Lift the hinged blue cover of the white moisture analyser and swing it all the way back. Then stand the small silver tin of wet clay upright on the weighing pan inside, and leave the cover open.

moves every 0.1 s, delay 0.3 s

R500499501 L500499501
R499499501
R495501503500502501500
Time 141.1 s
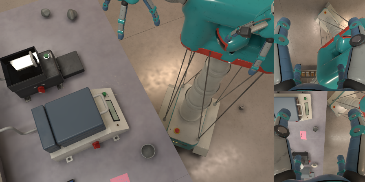C566 R497630361500600500594500465126t500427623i572500623m500572623r428500623e487602428 L575631336499600500406499535126t500573623i573500623m500427623r427500623e648589334

R486505505500504502500
R477509509499507503500
R468514512499509504500
R462519515500511505500e486515517
R458525518500512506500e485518519
R456532519501512506500e481525519
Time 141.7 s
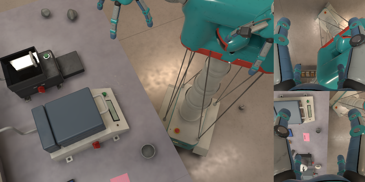C566 R491633363497600500591502460126t500427623i572500623m500572623r428500623e484604430 L575631336499600500406499535126t500573623i573500623m500427623r427500623e648589334

R456540518502512506500e478531517
R458547516502511506500e477535514
R464553512502508506500e476539511
R473557507503505506500e476542505
R482559501503502507500e478544499
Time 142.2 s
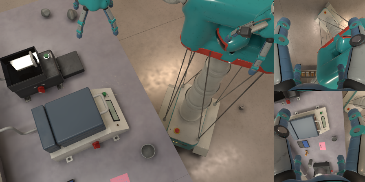C566 R468649372488599503580511441126t500427623i572500623m500572623r428500623e474617440 L575631336499600500406499535126t500573623i573500623m500427623r427500623e648589334

R491560493502499507500e480544493 L501499500
R500557485500496506500
R509553479499493506500
R517547475498490507500e487541476
R524540473497489506500e491533474
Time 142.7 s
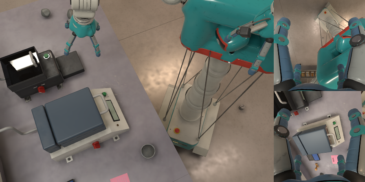C566 R455680374477597508574523436126t500427623i572500623m500572623r428500623e462639441 L575631336499600500406499535126t500573623i573500623m500427623r427500623e648589334

R528533472496488505500e494528472
R530526473495488505500e496526473
R530519476494488505500e498520475
R528514480494489503500e500517479
R523510485495491502500e501513483
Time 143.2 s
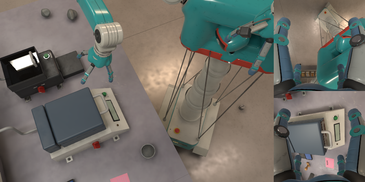C566 R464705360466594499581529449126t500427623i572500623m500572623r428500623e456660428 L575631336499600500406499535126t500573623i573500623m500427623r427500623e648589334

R517506490496494502500e501508487
R511503494498496501500e500504492
R505500497
hold
hold
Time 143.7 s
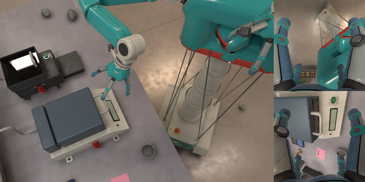C566 R478712349461591483587530461126t500427623i572500623m500572623r428500623e456668417 L575631336499600500406499535126t500573623i573500623m500427623r427500623e648589334

hold
hold
R500498501
R500497502
hold
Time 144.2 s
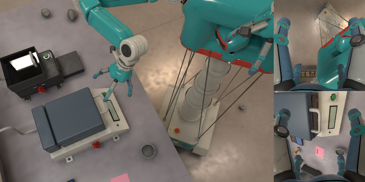C566 R479713348462591482588530463126t500427623i572500623m500572623r428500623e456669415 L575631336499600500406499535126t500573623i573500623m500427623r427500623e648589334

hold
hold
R498506499t500507500i494500500m500494500r506500500
R496513497t500512500i488500500m500488500r512500500
R495515497t500511500i489500500m500489500
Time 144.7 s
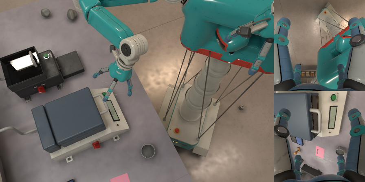C566 R479712349462591482588530463126t500427623i572500623m500572623r428500623e456668416 L575631336499600500406499535126t500573623i573500623m500427623r427500623e648589334

R494514496t500509499i490500499m500490499r510500499
R494515497t500506500i490500500m500490500r511500500
R494515497t500505500i489500500m500489500r511500500
R495514497t500505500i488500500m500488500r512500500
R495515497t500506500i489500500m500489500r511500500
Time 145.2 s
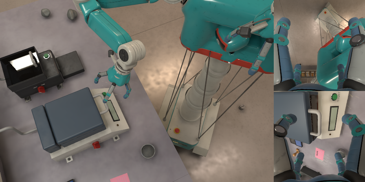C566 R476720347462591483588530463104t500441623i559500623m500559623r441500623e456672416 L575631336499600500406499535126t500573623i573500623m500427623r427500623e648589334

R494515496t500507500i489500500m500489500r512500500
R494514497t500508500i488500500m500488500r512500500
R494514497t500509500i488500500m500488500r512500500
R494515497t500509500i488500500m500488500r512500500
R494515497t500511500i487500500m500488500r513500500
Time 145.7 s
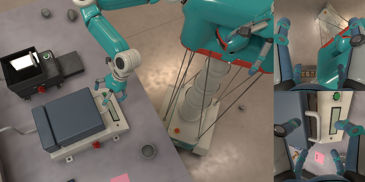C566 R473727345462591483588530463082t500449623i544500623m500544623r456500623e457676416 L575631336499600500406499535126t500573623i573500623m500427623r427500623e648589334

R494514498t500512500i494500500m500494500r506500500
R494513498t500512500i494500500m500494500r506500500
R495511498t500512500m500496500
R497506499t500505498i488500496m500489496r511500496
Rt500503500i498500500m500498500r501500500
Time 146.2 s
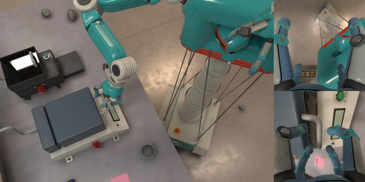C566 R470737343462591483588530463049t500466623i528500624m500528624r473500624e458681417 L575631336499600500406499535126t500573623i573500623m500427623r427500623e648589334

R500499501t500505498i493500497m500493497r507500497
Rt500512497i488500495m500487495r512500495
Rt500504501i499500501m500499501r501500501
R500501500t500501502i500500503m500500503r500500503
R499503500t500500502i507500503m500507503r494500503
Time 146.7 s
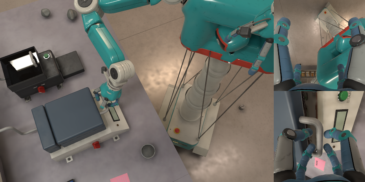C566 R468739342462591483588530463034t500474623i521500622m500521622r479500622e458682417 L575631336499600500406499535126t500573623i573500623m500427623r427500623e648589334

R499504500t500504500
R499503500t500505500
R499502499t500505500
Rt500505500
R500493500t500505500
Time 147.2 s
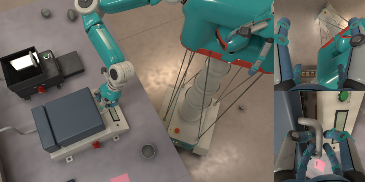C566 R468741342462591483588530463026t500482623i521500623m500521623r479500623e458683417 L575631336499600500406499535126t500573623i573500623m500427623r427500623e648589334

R501485501t500505500
R501477501499500501500t500505500
R499470500t500503500
R495460498t500502498i493500498m500493498r506500498e496477499
R492455497500500501500t500505497i488500496m500487496r511500496
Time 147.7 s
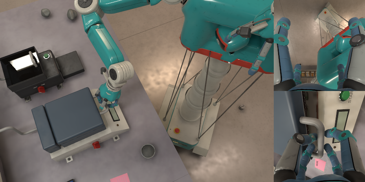C566 R468739342462591482588530463020t500489623i522500623m500522623r478500623e458681416 L575631336499600500406499535126t500573623i573500623m500427623r427500623e648589334

R489453495499500502500t500505496i488500495m500487495r512500495
R486453494t500500501i500500501m500499501r501500501
R481454492t500500503i501500503m500500503r499500503
R478457491500500501500t500499503i502500503m500501503r499500503
R474459489499500502500t500503501i498500501m500497501r502500501
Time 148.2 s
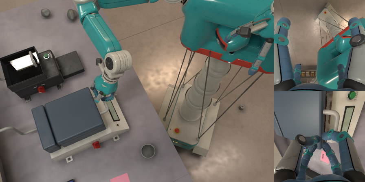C566 R465719340460590481587531462006t500495621i514500620m500514621r486500620e456671416 L575631336499600500406499535126t500573623i573500623m500427623r427500623e648589334

R471461487t500503500i496500500m500495500r505500500
R468465486499500501500i495500500m500495500r505500500
R466469485499500502500i495500500m500494500r505500500
R464474484i495500500m500494500r505500500
R464477484499500502500i495500500m500494500r506500500
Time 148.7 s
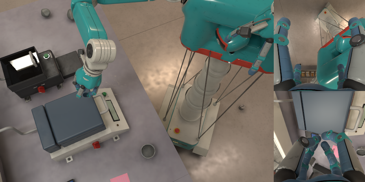C566 R452697335458589481587533462004t500496623i514500623m500513623r487500623e456662414 L575631336499600500406499535126t500573623i573500623m500427623r427500623e648589334

R467482485i494500499m500494499r507500499
R471487488i493500499r507500499
R475491490t500502499i496500498r506500497
R479493491499500502500t500505497i492500496m500491496r510500495
R484495493
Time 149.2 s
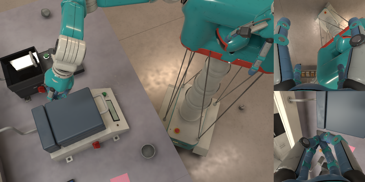C566 R433684326456588480586534462000t500496624i510500624m500507625r490500625e457659406 L575631336499600500406499535126t500573623i573500623m500427623r427500623e648589334

R489496496i492500496
R495497498
hold
R500499501r509500495
Ri493500496
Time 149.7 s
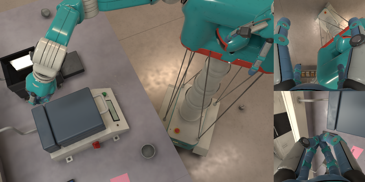C566 R423681321455587479585535462000t500496624i509500624m500506625r491500625e458658400 L575631336499600500406499535126t500573623i573500623m500427623r427500623e648589334

R502500502r508500495
R510504505t500498499i499500498m500499497r502500497
R520510510500500501500t500487500i508500499m500510499r491500499
R530517515499500502500t500482500i515500499m500518499r485500499
R537521518499500502500t500486500i514500500r485500500
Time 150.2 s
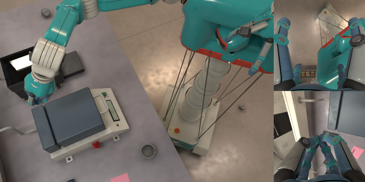C566 R422681321455587479585535461000t500496624i509500624m500506625r491500625e458658400 L575631336499600500406499535126t500573623i573500623m500427623r427500623e648589334

R541524519499500502500t500489499
R543525520499500503500t500495500r495500500
R544526520499500503500
R544526520499500503500
R544526521499500503500
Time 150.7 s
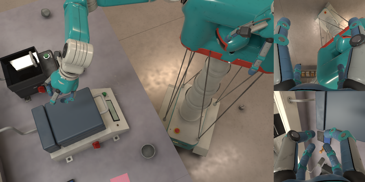C566 R438691328452585478584538461029t500479623i522500623m500522623r477500624e456661410 L575631336499600500406499535126t500573623i573500623m500427623r427500623e648589334

R544527520499500503500e500509501
R543527520499500503500e501514496
R542528519498500503500
R536534517
R528540513499500502500
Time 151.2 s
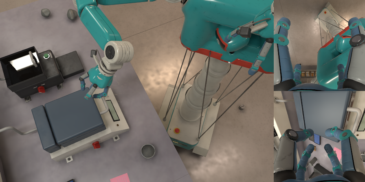C566 R464707340446580475581543460035t500476623i524500623m500524623r476500623e456667415 L575631336499600500406499535126t500573623i573500623m500427623r427500623e648589334

R509543505
R491542496499500502500
R481537492
R481529492
R484520494
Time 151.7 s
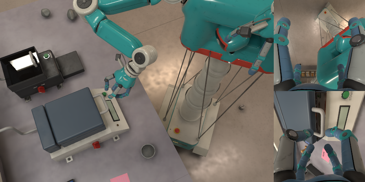C566 R477725346443577473580545459035t500476623i524500623m500524623r476500623e458680413 L575631336499600500406499535126t500573623i573500623m500427623r427500623e648589334

R489513496500500500500e501501500
R494507498
hold
hold
hold
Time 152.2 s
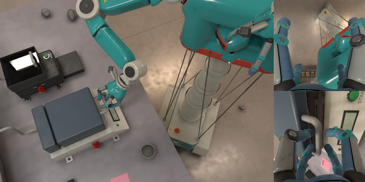C566 R469740342442577473579545459035t500476623i524500623m500524623r476500623e459685415 L575631336499600500406499535126t500573623i573500623m500427623r427500623e648589334

Rt500506500i494500500m500494500r505500500
R499499500
R499500500t500506500r505500500
R499501500t500506500i494500500m500494500r506500500
R499501500t500506500i494500500m500494500r506500500
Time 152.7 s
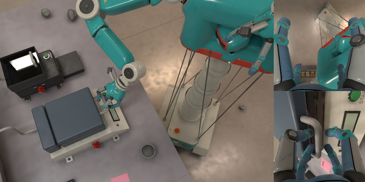C566 R468741342442577473579545459033t500477623i524500623m500523623r476500623e459685415 L575631336499600500406499535126t500573623i573500623m500427623r427500623e648589334

R499501500t500506500i494500500m500494500r506500500
R499500500t500506500i494500500m500494500r506500500
Rt500506500i494500500m500494500r506500500
R500499500t500500499i494500499m500494499r506500499
Rt500499499i493500499m500493499r506500499
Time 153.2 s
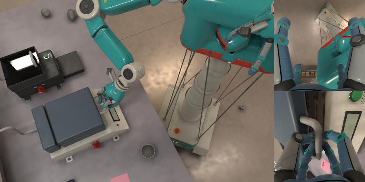C566 R467742342442577473579545459015t500487623i515500624m500515624r484500624e459685415 L575631336499600500406499535126t500573623i573500623m500427623r427500623e648589334

Ri494500499m500494499r506500499
Ri494500500m500494500r505500500
R500498501r506500499
R500494501t500503499i494500497m500493496r505500497
R501489501t500508497i488500492m500487492r511500493
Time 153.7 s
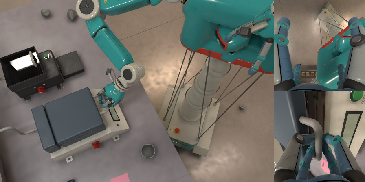C566 R467742341442577473579545459006t500488623i508500624m500508624r492500623e459685415 L575631336499600500406499535126t500573623i573500623m500427623r427500623e648589334

R501483501t500511495i483500489m500481488r516500490
R500477500500500499500t500499501i497500499m500497499r504500500
R500469500t500501500i493500497m500492496r505500498
R498465499t500505497i487500492m500486492r511500493
R494461498501500499500t500510494i480500487m500479487r517500488
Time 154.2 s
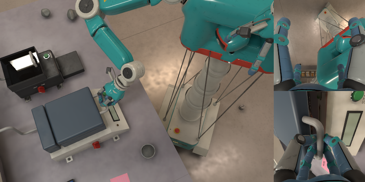C566 R467738342442577473579545459002t500492622i506500624m500507624r494500623e458682415 L575631335499600500406499535126t500573623i573500623m500427623r427500623e648589334

R491458496e496474499
R487456495t500509495i481500488m500479487r517500489e496474502
R484456493500500499500e497474503
R481457491
R478459490501500499500
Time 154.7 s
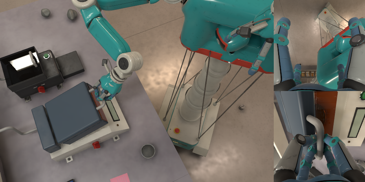C566 R465721341443578474580544459001t500492622i506500624m500507624r495500623e456673415 L575631336499600500406499535126t500573623i573500623m500427623r427500623e648589334

R475462489501500499500
R472464488500500499500
R470467487500500499500
R468471486500500499500
R466474485500500499500
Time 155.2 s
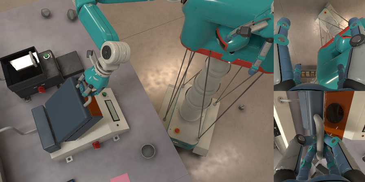C566 R455700336445580475581543460001t500492622i506500624m500507624r495500623e456662416 L575631336499600500406499535126t500573623i573500623m500427623r427500623e648589334

R465477484501500499500
R466482485501500499500
R469486486500500499500
R473489488
R477493490500500500500m500480487
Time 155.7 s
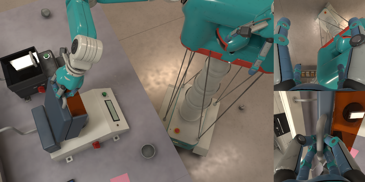C566 R437685328447581476582542460001t500492622i506500624m500507624r495500623e456658411 L575631336499600500406499535126t500573623i573500623m500427623r427500623e648589334

R482495493
R488496495
R493498497
hold
hold
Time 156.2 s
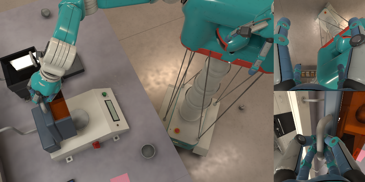C566 R424681321448582476582541460001t500492622i506500624m500507624r495500623e457658403 L575631336499600500406499535126t500573623i573500623m500427623r427500623e648589334

hold
R497498500r516500490
Rt500499499i493500495m500492494r504500496
Rt500485501i517500500m500517499r481500501
Rt500470502i530500500m500531500r469500501
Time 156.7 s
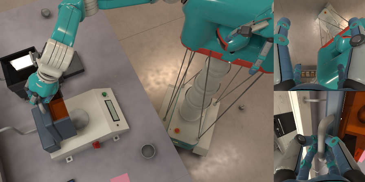C566 R423681321448582476582541460001t500492622i506500624m500507624r495500623e457658402 L576631336499600500406499535126t500573623i573500623m500427623r427500623e648589334

Ri535500499m500530499r471500501
Rt500480500i527500499m500526499r476500500
Ri514500499m500513499
Ri505500500m500506500
hold
